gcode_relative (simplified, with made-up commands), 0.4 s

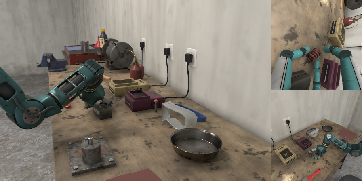R 522 333 31, 51 62 -59, 82 -14 56, 45, tips 0 -31 152, 27 16 152, -27 15 153. Camera 323 -667 393, 32 90 -30, 94 -34 -1

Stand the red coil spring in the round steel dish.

G91 G1 X0.0 Y0.0 Z0.0 A0.0 B0.0 C0.0 S31.2
M100 (thumb) 0.0 3.3 -0.8
M100 (index) -6.9 -3.8 0.2
M100 (middle) 1.5 -1.0 0.1
